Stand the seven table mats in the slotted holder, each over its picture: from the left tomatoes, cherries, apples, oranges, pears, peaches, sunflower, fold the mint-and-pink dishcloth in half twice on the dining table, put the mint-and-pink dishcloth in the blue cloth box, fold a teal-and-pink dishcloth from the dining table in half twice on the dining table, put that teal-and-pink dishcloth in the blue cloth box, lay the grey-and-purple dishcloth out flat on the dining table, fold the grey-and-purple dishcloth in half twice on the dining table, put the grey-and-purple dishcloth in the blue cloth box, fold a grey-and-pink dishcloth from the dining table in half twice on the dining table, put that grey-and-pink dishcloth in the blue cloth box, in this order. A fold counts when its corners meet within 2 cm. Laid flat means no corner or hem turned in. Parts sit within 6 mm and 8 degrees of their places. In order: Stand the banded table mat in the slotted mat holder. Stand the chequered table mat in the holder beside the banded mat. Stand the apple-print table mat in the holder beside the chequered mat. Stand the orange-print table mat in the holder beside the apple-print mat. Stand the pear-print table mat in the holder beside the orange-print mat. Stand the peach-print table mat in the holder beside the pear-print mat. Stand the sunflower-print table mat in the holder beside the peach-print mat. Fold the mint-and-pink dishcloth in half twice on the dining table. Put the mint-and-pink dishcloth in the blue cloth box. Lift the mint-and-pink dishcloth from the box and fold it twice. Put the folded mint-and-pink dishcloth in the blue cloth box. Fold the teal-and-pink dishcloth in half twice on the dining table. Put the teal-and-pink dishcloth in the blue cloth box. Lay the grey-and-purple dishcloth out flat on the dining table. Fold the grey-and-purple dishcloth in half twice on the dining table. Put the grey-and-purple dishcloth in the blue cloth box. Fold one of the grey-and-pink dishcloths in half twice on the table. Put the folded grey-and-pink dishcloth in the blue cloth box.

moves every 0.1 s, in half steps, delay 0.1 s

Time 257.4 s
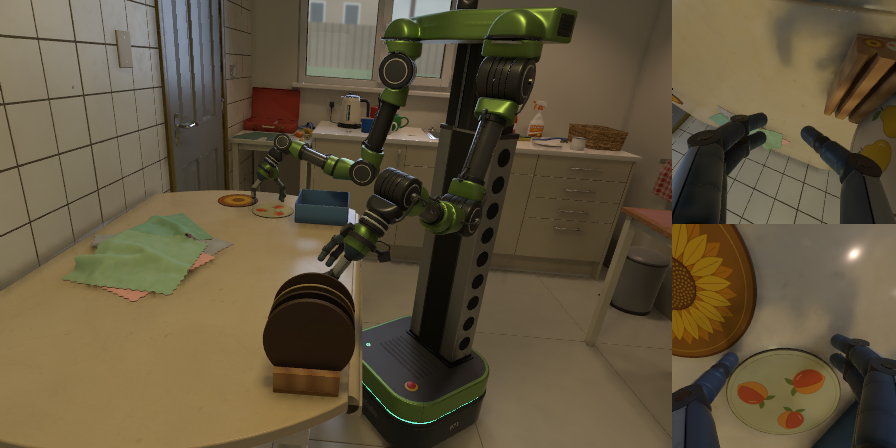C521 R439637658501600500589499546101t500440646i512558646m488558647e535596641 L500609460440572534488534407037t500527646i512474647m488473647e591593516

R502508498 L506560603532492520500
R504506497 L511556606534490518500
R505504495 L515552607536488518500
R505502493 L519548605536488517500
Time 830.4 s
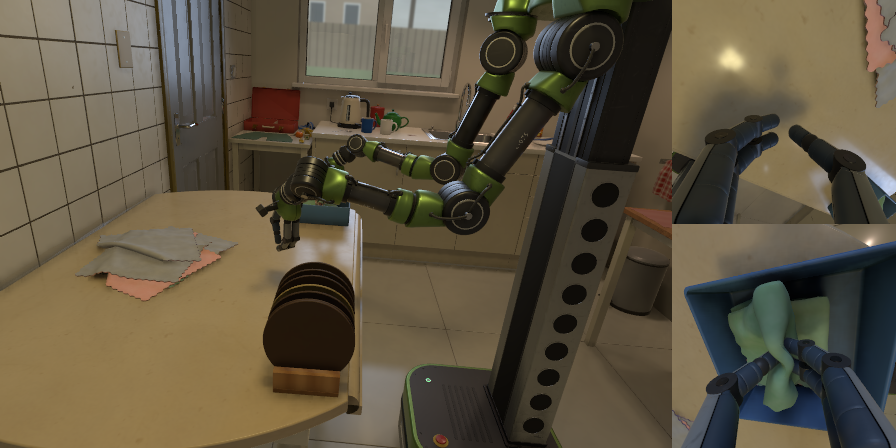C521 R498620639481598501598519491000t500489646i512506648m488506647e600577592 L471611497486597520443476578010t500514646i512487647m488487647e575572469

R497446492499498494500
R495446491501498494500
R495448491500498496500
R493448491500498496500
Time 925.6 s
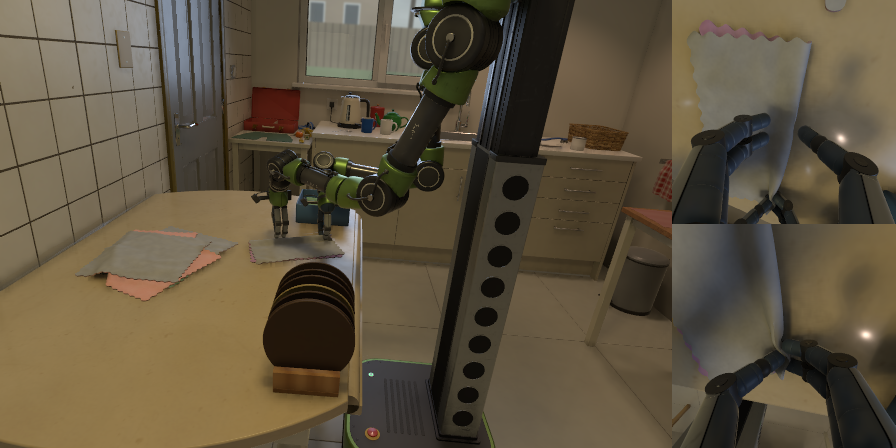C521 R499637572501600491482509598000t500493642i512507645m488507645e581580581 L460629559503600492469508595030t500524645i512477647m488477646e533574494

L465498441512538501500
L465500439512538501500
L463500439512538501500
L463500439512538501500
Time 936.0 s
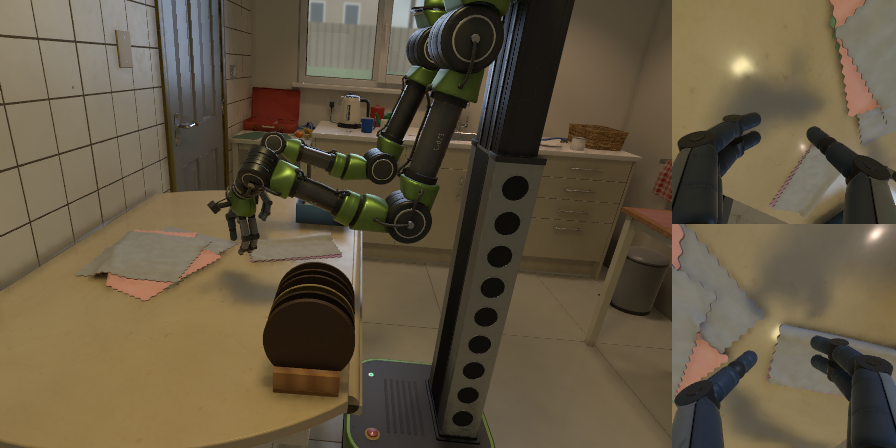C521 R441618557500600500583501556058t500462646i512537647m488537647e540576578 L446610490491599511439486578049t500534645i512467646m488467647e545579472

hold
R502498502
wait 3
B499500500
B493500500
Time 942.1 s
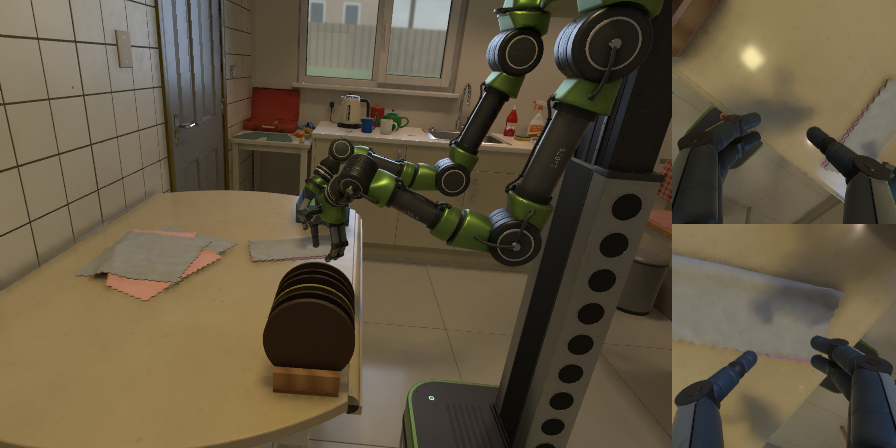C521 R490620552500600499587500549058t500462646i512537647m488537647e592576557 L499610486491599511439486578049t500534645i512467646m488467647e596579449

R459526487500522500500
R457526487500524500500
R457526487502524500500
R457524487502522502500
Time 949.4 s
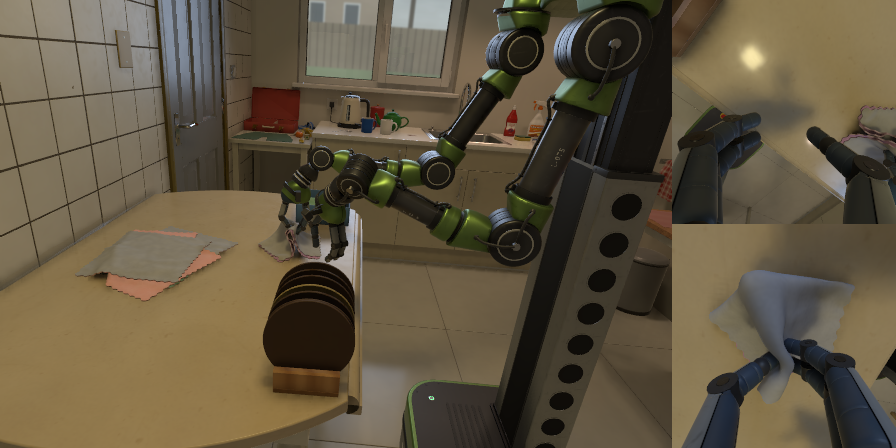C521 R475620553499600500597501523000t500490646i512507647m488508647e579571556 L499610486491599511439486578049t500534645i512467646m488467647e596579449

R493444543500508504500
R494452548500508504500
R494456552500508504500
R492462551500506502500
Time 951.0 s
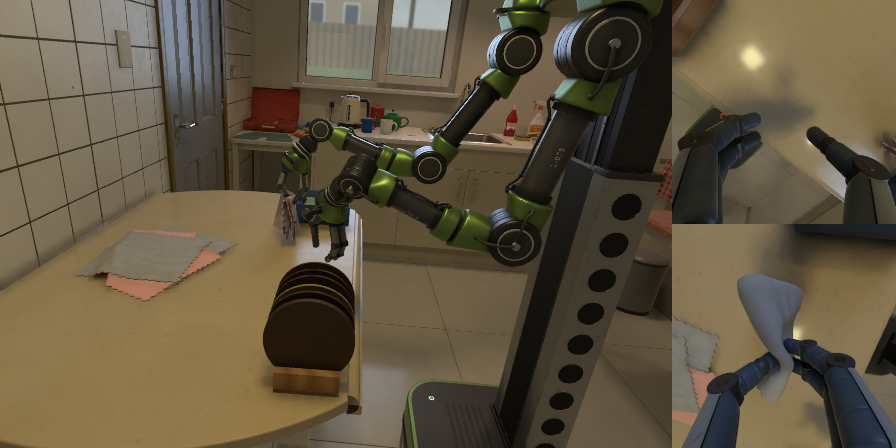C521 R472605570495600499599505514000t500490646i512507647m488507647e576569562 L499610486491599511439486578049t500534645i512467646m488467647e596579449

hold
hold
hold
hold
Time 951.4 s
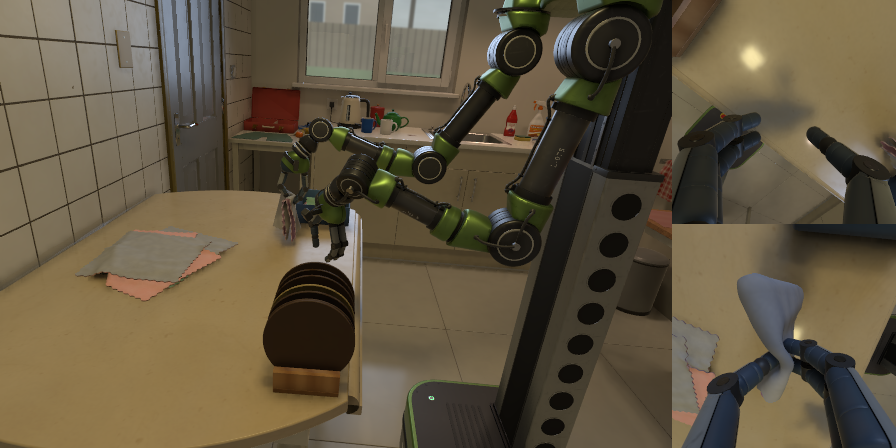C521 R472605570495600499599505514000t500490646i512507647m488507647e576569562 L499610486491599511439486578049t500534645i512467646m488467647e596579449

hold
hold
hold
hold
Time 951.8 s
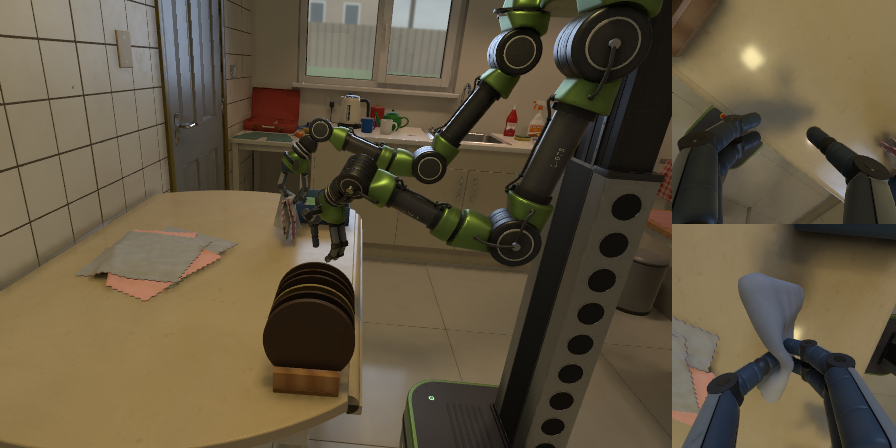C521 R472605570495600499599505514000t500490646i512507647m488507647e576569562 L499610486491599511439486578049t500534645i512467646m488467647e596579449

hold
hold
hold
R502498498500500502500
R502498498500500504500
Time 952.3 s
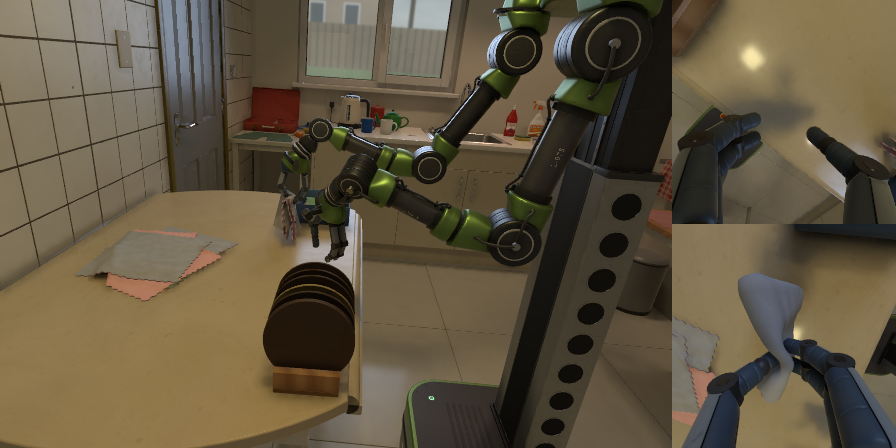C521 R472605570495600499599505514000t500490646i512507647m488507647e576569562 L499610486491599511439486578049t500534645i512467646m488467647e596579449

R504500498499500508500
R506500501498500516500
R510500501497500522500
R512500501497500528500
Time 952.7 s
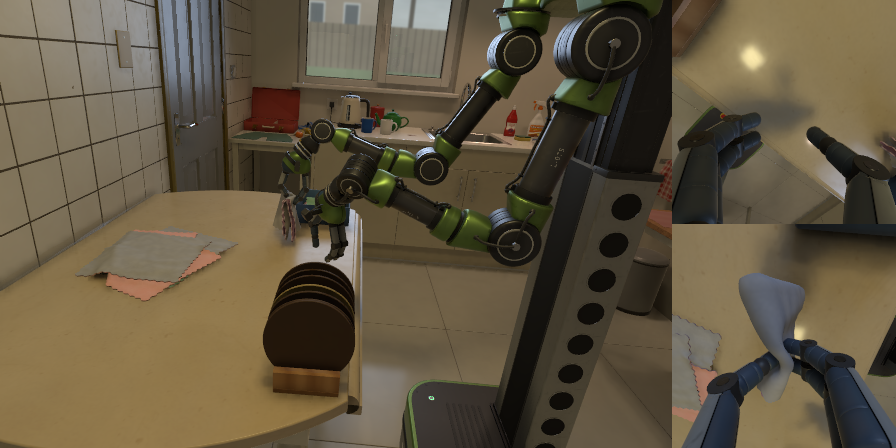C521 R472605570489599499598511514000t500490646i512507647m488507647e580571562 L499610486491599511439486578049t500534645i512467646m488467647e596579449

R512502499494500530500
R512504501494500530500
R510504501496500530500
R510504501497502528500
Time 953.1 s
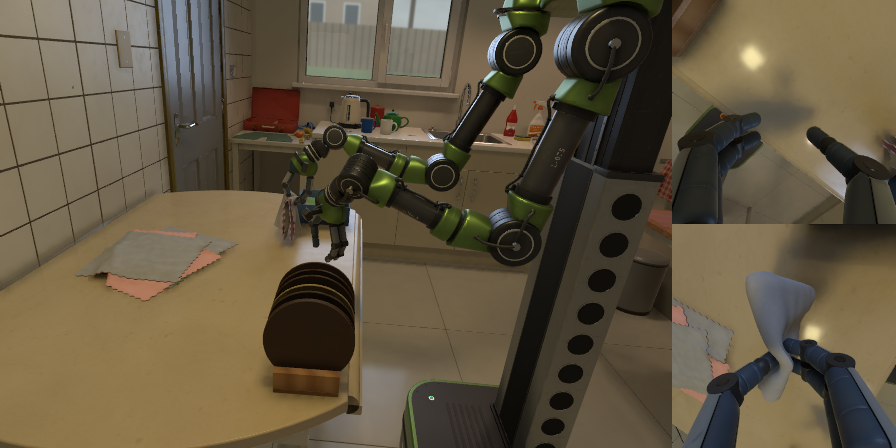C521 R473606570471596496595529513000t500490646i512507646m488507646e590575561 L499610486491599511439486578049t500534645i512467646m488467647e596579449

R510502499497502528500
R510502501497500522500
R508502499498500516500
R504500500499500510500
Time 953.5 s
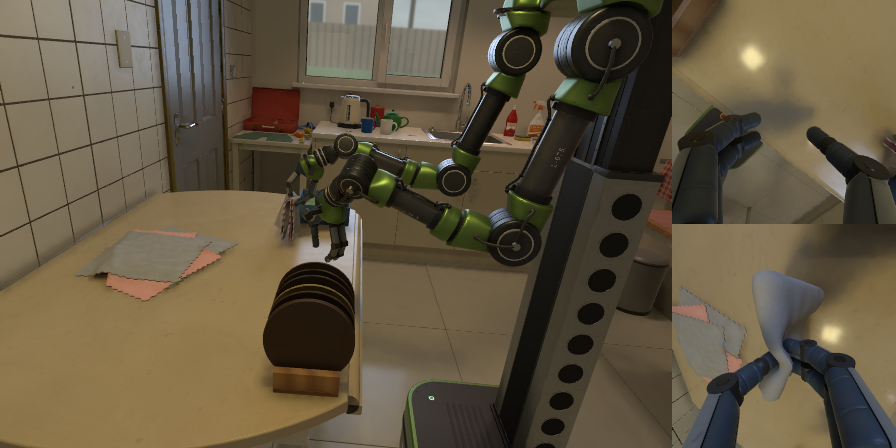C521 R474606570458591494590542512000t500490646i512507646m488507646e598578560 L499610486491599511439486578049t500534645i512467646m488467647e596579449

hold
hold
hold
hold
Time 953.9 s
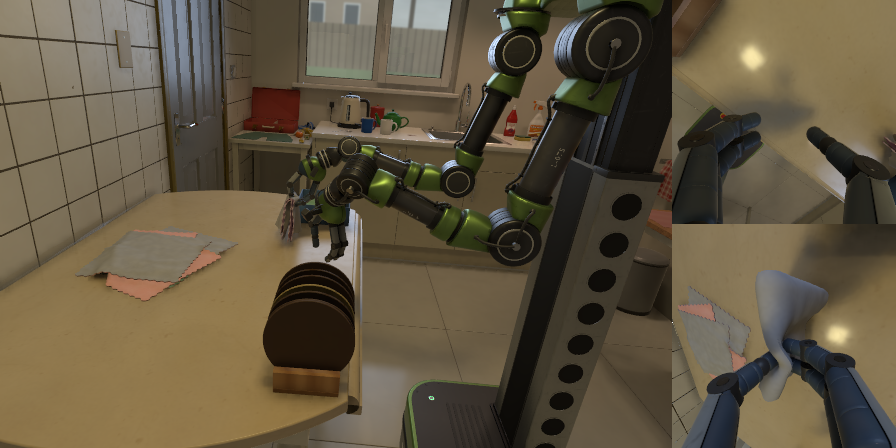C521 R474606570456590494589544512000t500490646i512507646m488507646e599578560 L499610486491599511439486578049t500534645i512467646m488467647e596579449

hold
hold
hold
hold
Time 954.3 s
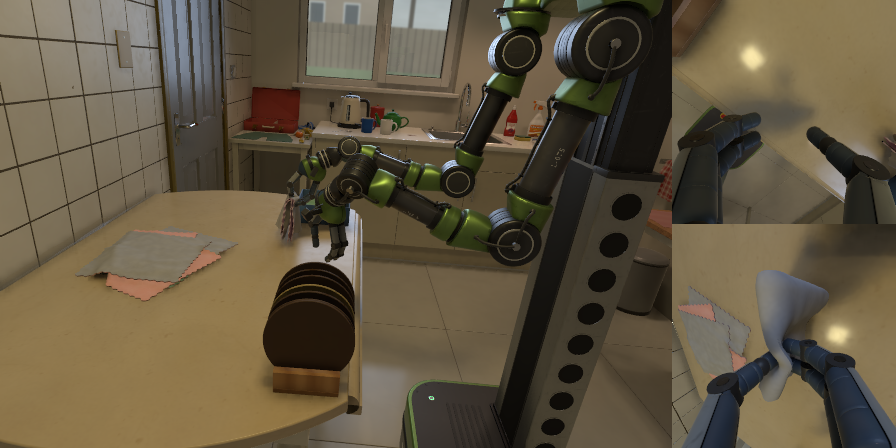C521 R474606570456590494589544512000t500490646i512507646m488507646e599578560 L499610486491599511439486578049t500534645i512467646m488467647e596579449

hold
R502498498
R506500499
R510504499
R520512500
R532522502500502502500
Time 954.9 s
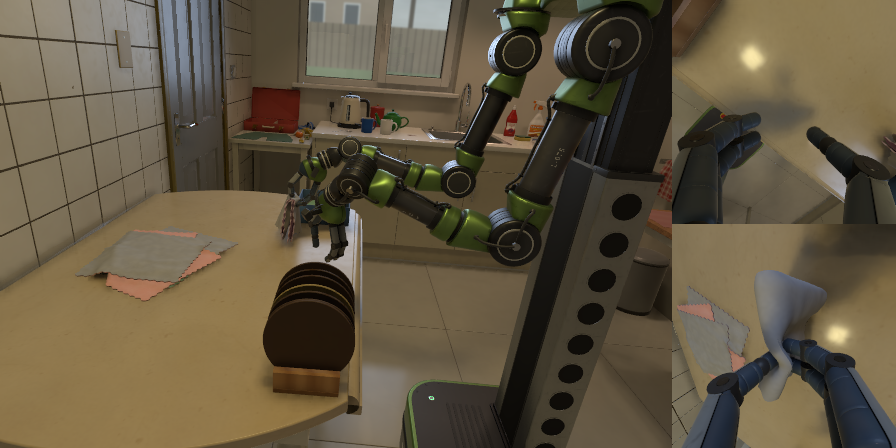C521 R476607570456590494589544512000t500490646i512507646m488507646e600578560 L499610486491599511439486578049t500534645i512467646m488467647e596579449

R542530503
R550534504500504504500
R550534506
R552534506500504502500
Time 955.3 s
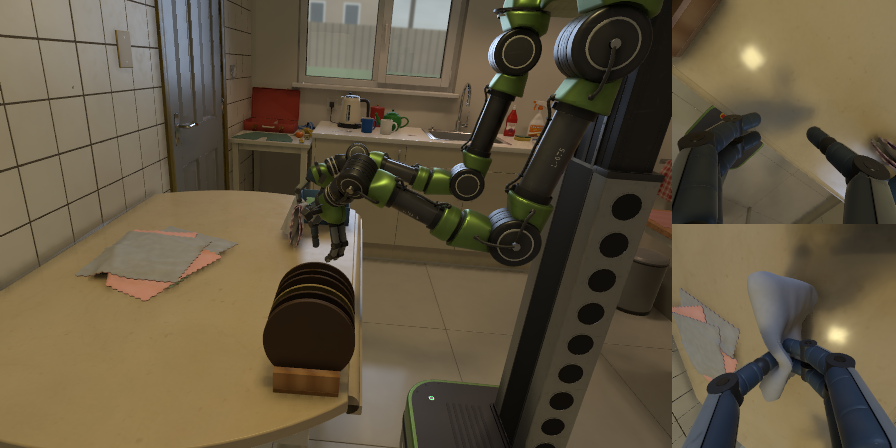C521 R484613571454589495588546510000t500490646i512507646m488507646e608580559 L499610486491599511439486578049t500534645i512467646m488467647e596579449

R550534506
R550532504
R546530504
R544528503
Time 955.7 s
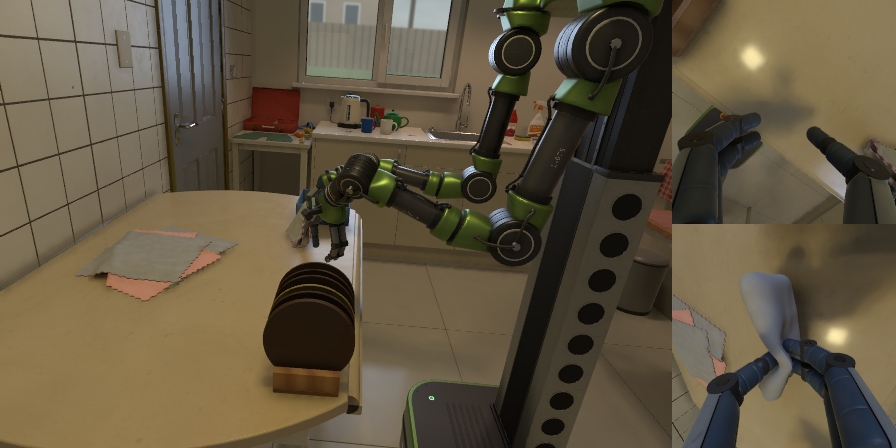C521 R491618572454589495588546510000t500490646i512507646m488507646e617581557 L499610486491599511439486578049t500534645i512467646m488467647e596579449

R544530503
R544528503
R542528503
R540528505
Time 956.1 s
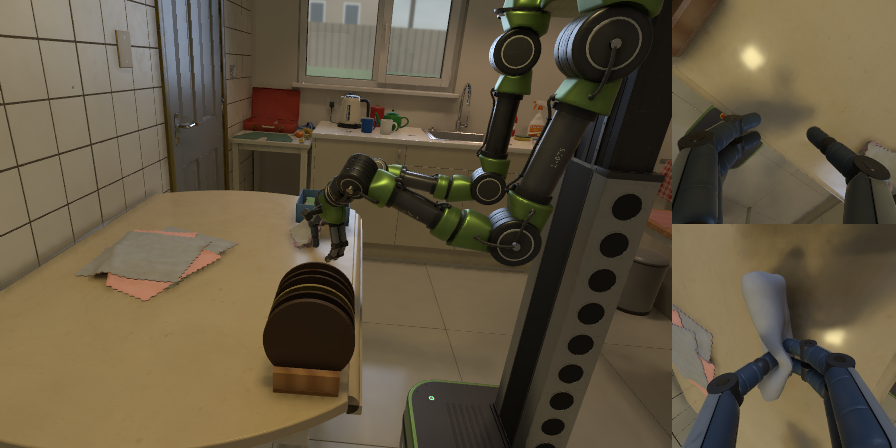C521 R498624572455589495588546510000t500490646i512507646m488507646e623581556 L499610486491599511439486578049t500534645i512467646m488467647e596579449

R534524504
R530522504
R524518501
R522516501
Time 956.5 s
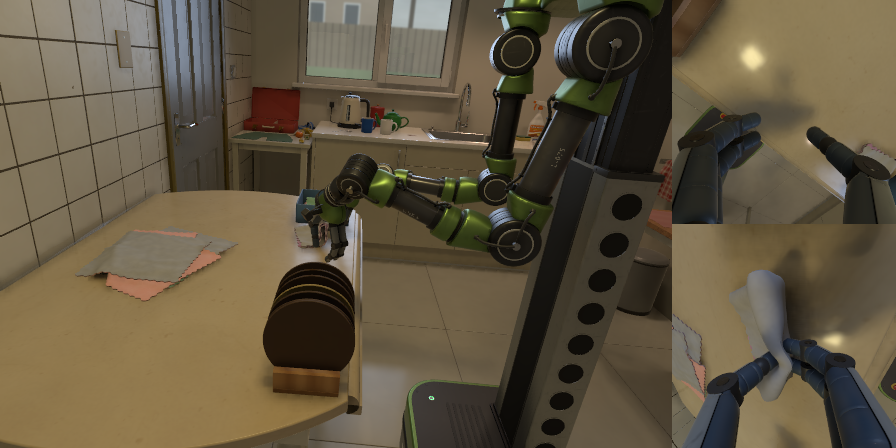C521 R504628573455589495588546510000t500490646i512507646m488507646e628581554 L499610486491599511439486578049t500534645i512467646m488467647e596579449

R520514500
R520514502500502502500
R520516502
R522516503
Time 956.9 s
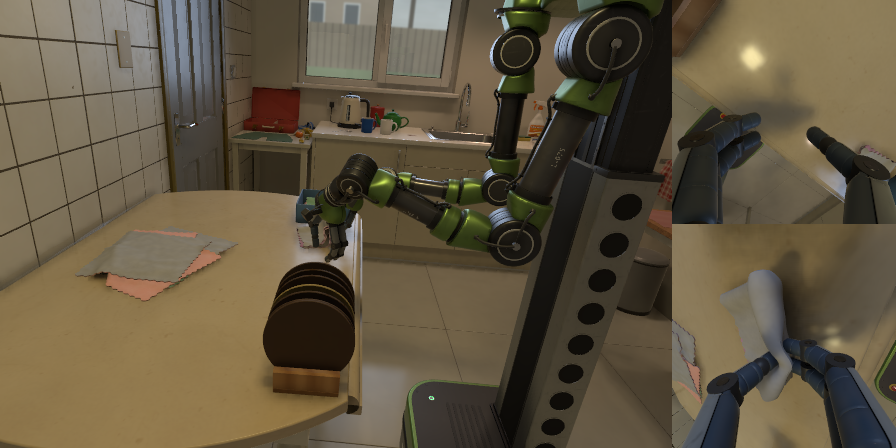C521 R507631573454589495588546509000t500490646i512507646m488507646e631581553 L499610486491599511439486578049t500534645i512467646m488467647e596579449

R520516500
R520516502
R520516500500500502500
R520516502
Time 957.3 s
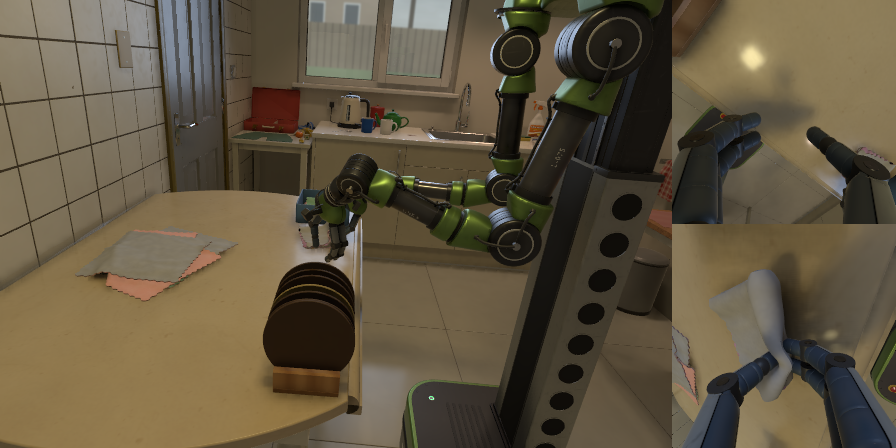C521 R510634574453588495588547509000t500490646i512507646m488507646e633580552 L499610486491599511439486578049t500534645i512467646m488467647e596579449

R518512500
R514508502
hold
R504502500
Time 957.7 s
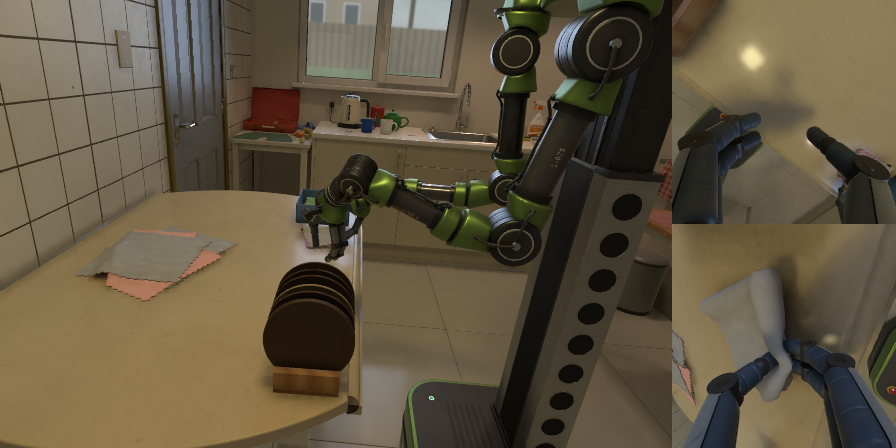C521 R512636574453588495588547509000t500490646i512507646m488507646e635580552 L499610486491599511439486578049t500534645i512467646m488467647e596579449

hold
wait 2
R502496498t500523487i500483492m500484492
R502494498500500498500t500506495i500499497m500499497
R502492498500500496500t500487499i500517500m500517500
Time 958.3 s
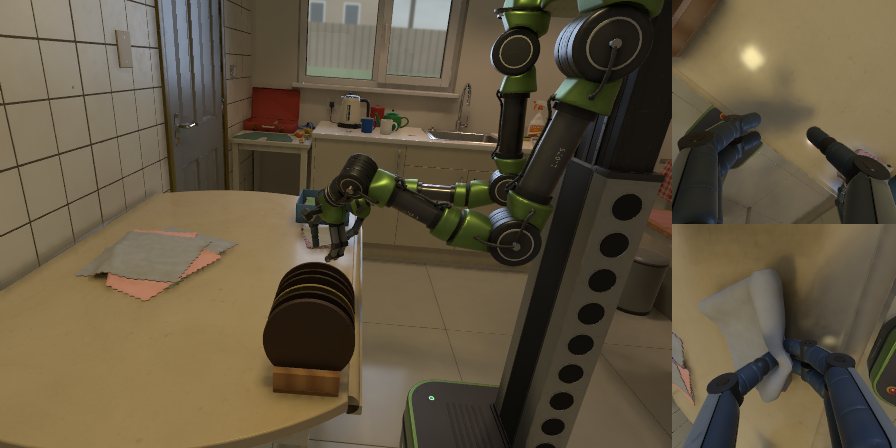C521 R512635574453588495588547509001t500489645i512508646m488508646e635580552 L499610486491599511439486578049t500534645i512467646m488467647e596579449

R504494500t500480500i500522500m500522500
R506496501500500496500t500477501i500523501m500523501
R508498501500500496500t500487501i500513501m500512501
R508496501500500496500t500496500i500504500m500504500
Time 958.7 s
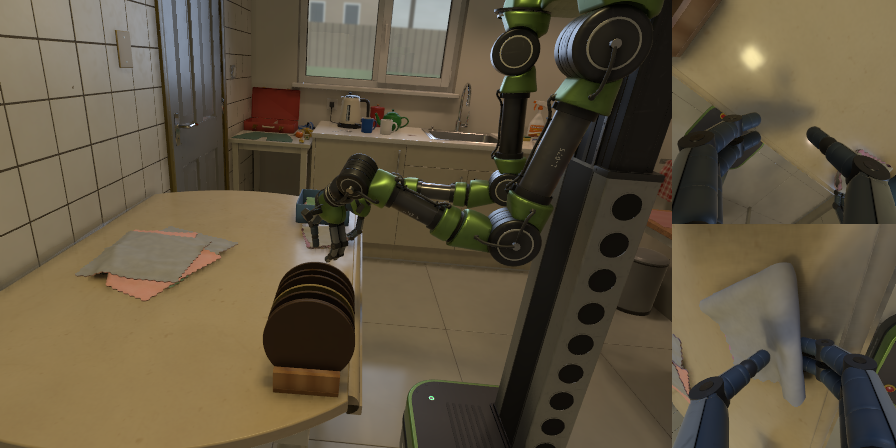C521 R513635574456590496589545509045t500468645i512530647m488530647e635580552 L499610486491599511439486578049t500534645i512467646m488467647e596579449

R508496499500500496500
R508494499
R508494499500500496500
R512496501
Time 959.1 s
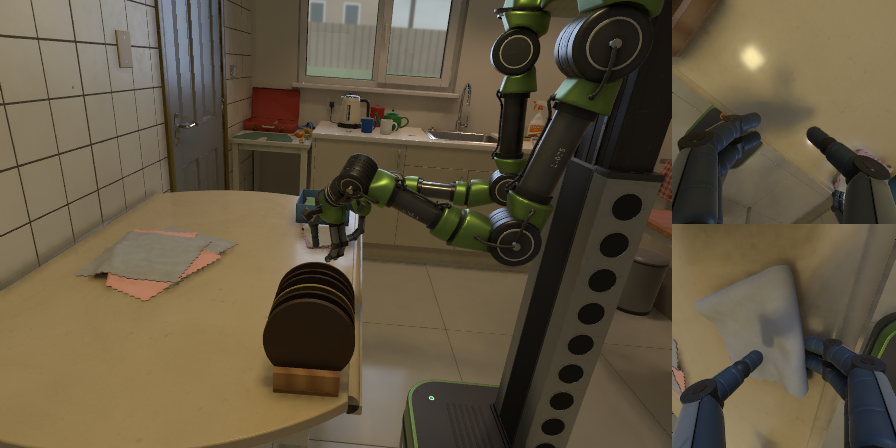C521 R514634574457590496590543509045t500468645i512530646m488530646e635580552 L499610486491599511439486578049t500534645i512467646m488467647e596579449

R514498502500500496500
R512496501500498496500
R508492501500498496500
R504484500501498494500
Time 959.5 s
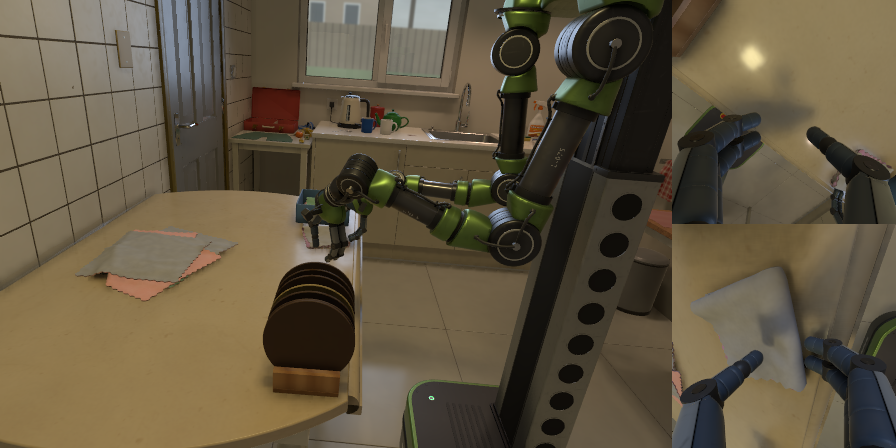C521 R516634574460591496591541510045t500468645i512530646m488530646e636580551 L499610486491599511439486578049t500534645i512467646m488467647e596579449

R502478498501496490500
R502474498501496488500
R502472498502496486500
R500472502502496480500
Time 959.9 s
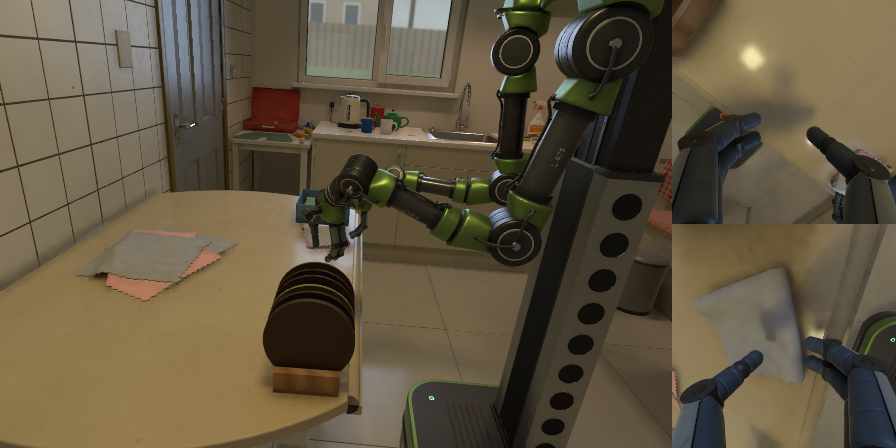C521 R516630574466594496593535512045t500468645i512530646m488530646e634580552 L499610486491599511439486578049t500534645i512467646m488467647e596579449

R495476505503494474500
R491480511504494470500
R488486513506494470500
R491490511505496474500
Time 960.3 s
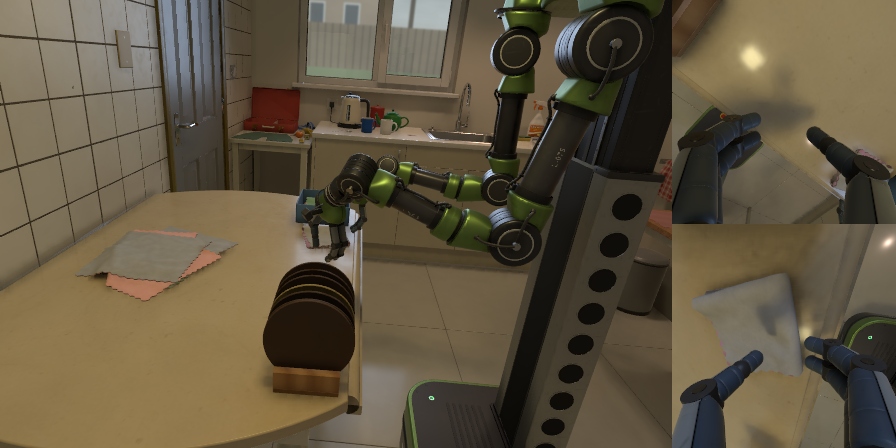C521 R515627575479598497597521515045t500468645i512530646m488530646e625581555 L499610486491599511439486578049t500534645i512467646m488467647e596579449

R493492507504498482500
R498496502501498490500
hold
hold
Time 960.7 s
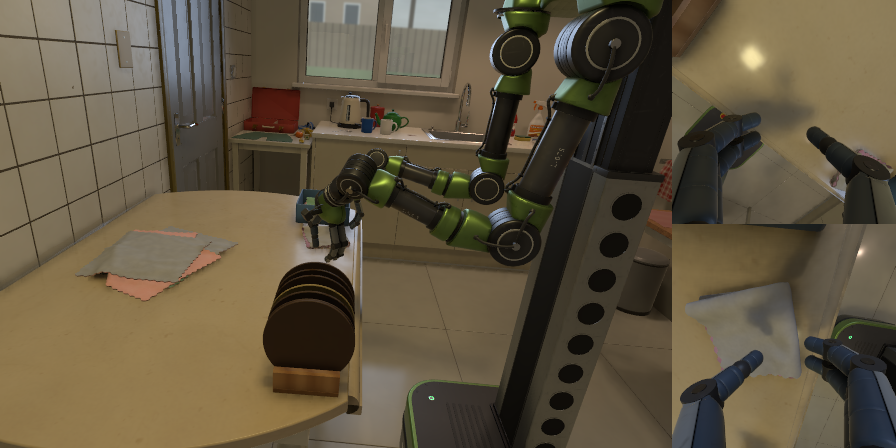C521 R514626577489599498598511517045t500468645i512530646m488530646e620581556 L499610486491599511439486578049t500534645i512467646m488467647e596579449

R502498500
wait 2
R500504500500500498500
R498510502
R494520503500500496500
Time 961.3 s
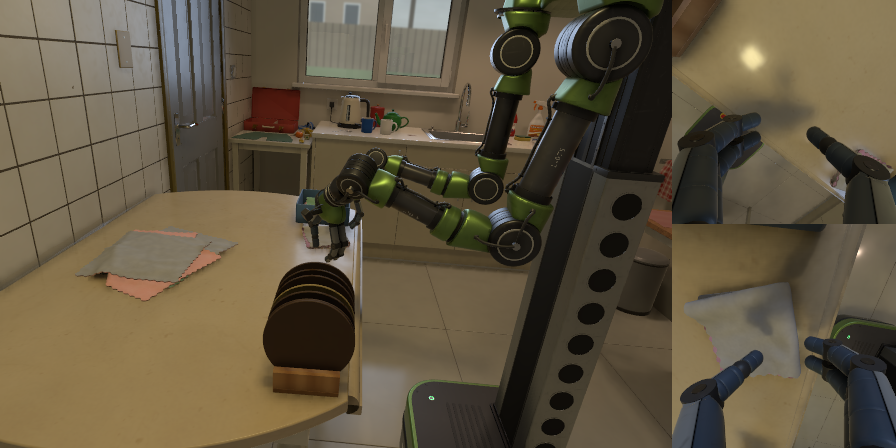C521 R514627577490599498598510517045t500468645i512530646m488530646e620581557 L499610486491599511439486578049t500534645i512467646m488467647e596579449

R491526505500500496500
R491530507501500494500
R493530505
R496526503503500494500
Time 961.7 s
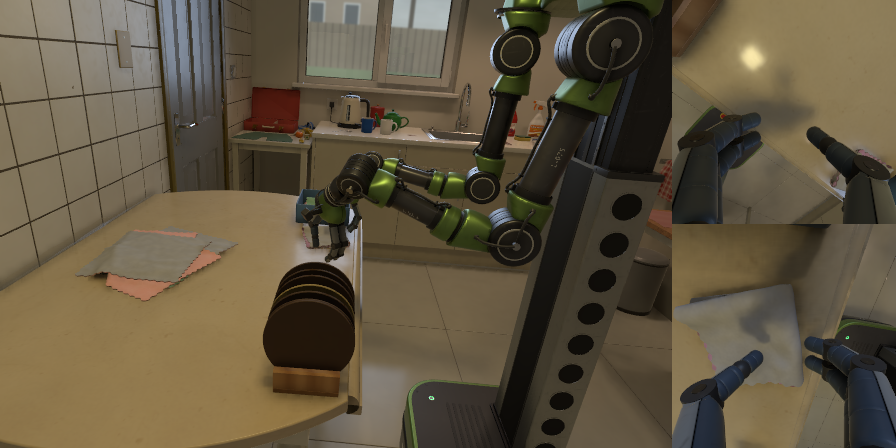C521 R513631578493600498598507517045t500468645i512530646m488530646e617581557 L499610486491599511439486578049t500534645i512467646m488467647e596579449

R498522500
R500518500502500496500
R502516500500500496500
R502514500
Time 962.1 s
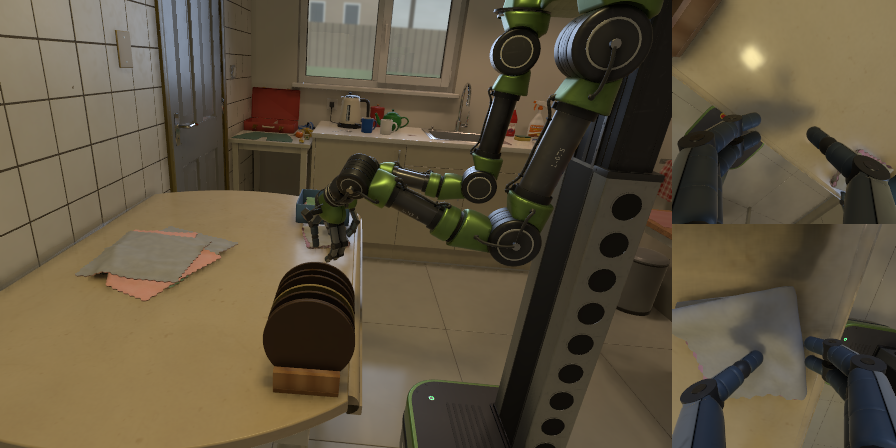C521 R512636578496600499598504517045t500468645i512530646m488530646e615581558 L499610486491599511439486578049t500534645i512467646m488467647e596579449

R502510498
R500508498
hold
hold
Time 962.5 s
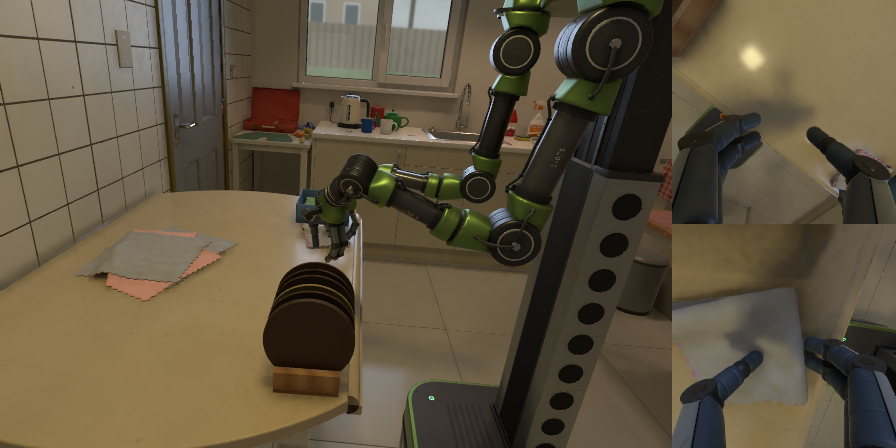C521 R512637578496600499598504517045t500469645i512530646m488530646e615581558 L499610486491599511439486578049t500534645i512467646m488467647e596579449

hold
Rt500500501
B499500500
B497500500
B495500500
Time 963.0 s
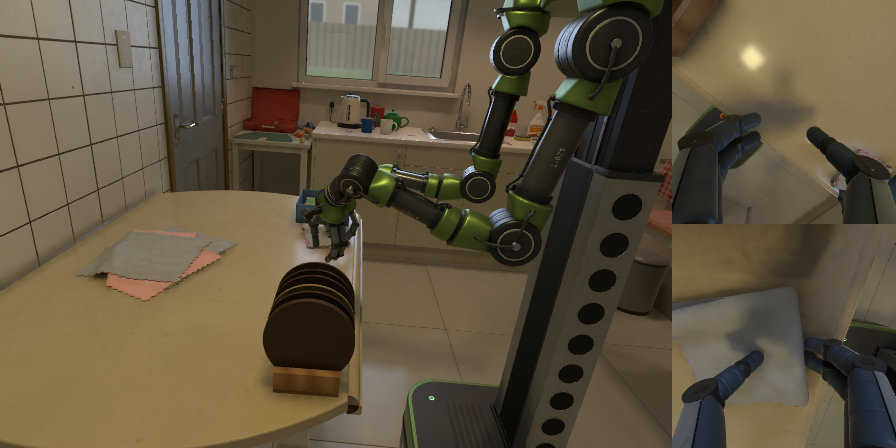C521 R512637578496600499598504517045t500469646i512530646m488530646e615581558 L499610486492599511439486578049t500534645i512467646m488467647e597579449

B494500500
Rt500501500 B493500500
B492500500
R504502500t500502499 B491500500
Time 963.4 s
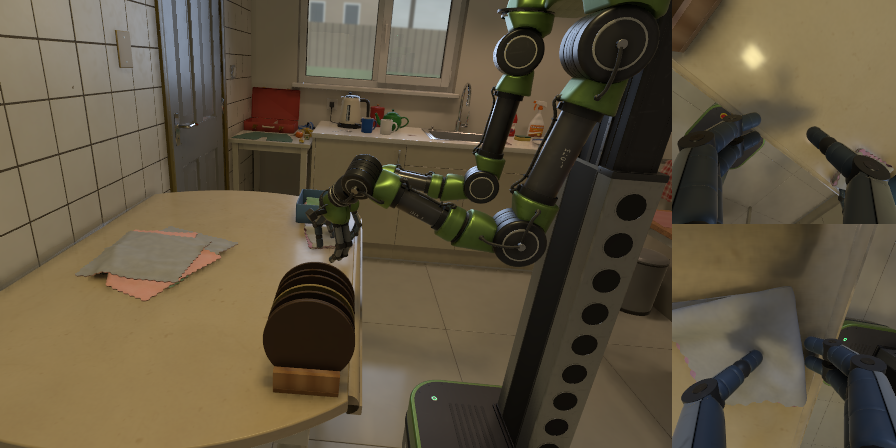C521 R515637578496600499598504517046t500467646i512530646m488530646e618581558 L503610486491599511439486578049t500534645i512467646m488467647e600579449

B490500500
Rt500503499 B489500500
B489500500
Rt500502500 B489500500
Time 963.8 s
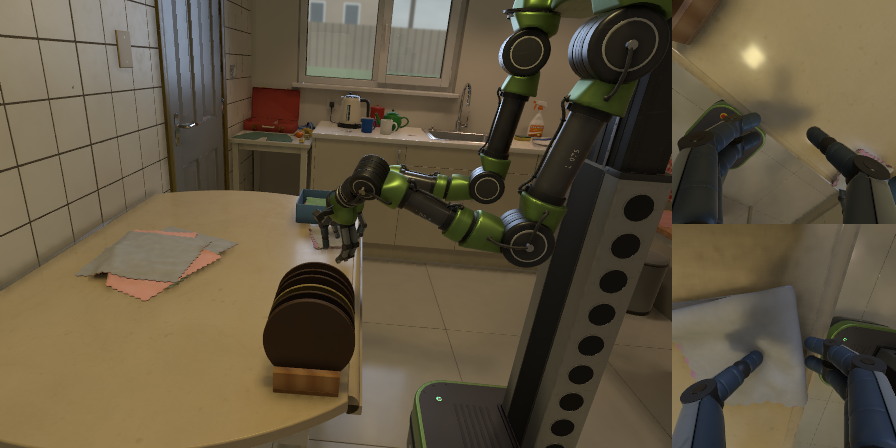C521 R520637577496600499598504517045t500469645i512530646m488530646e622581557 L507610486491599511439486578049t500534645i512467646m488467647e604579449

B490500500
B490500500
B491500500
B491500500
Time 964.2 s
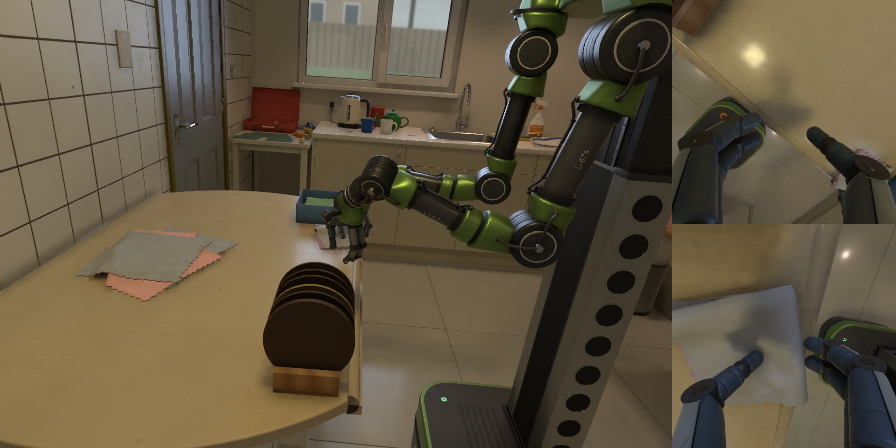C521 R524637577496600499598504517044t500469645i512530646m488530646e627581557 L511610485491599511439486578049t500534645i512467646m488467647e608579449

B493500500
B494500500
B495500500
B496500500
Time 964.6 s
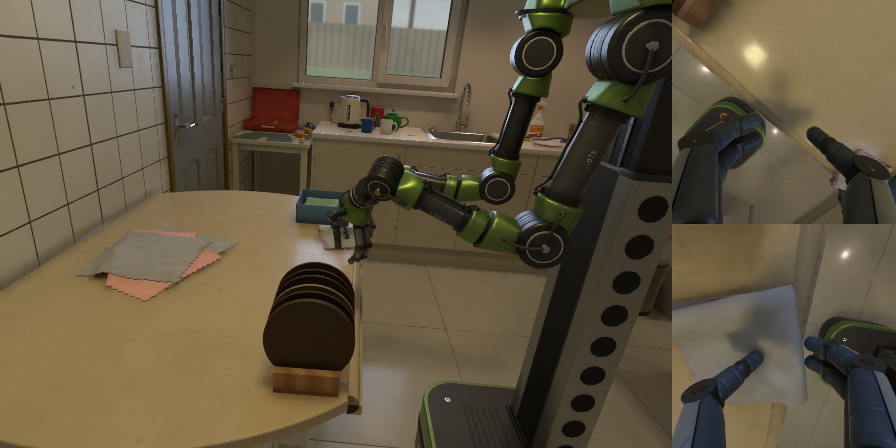C521 R527637577496600499598504517044t500469645i512530646m488530646e629581557 L514610485491599511439486578049t500534645i512467646m488467647e611579448

hold
B497500500
B491500500
Rt500502501 B485500500
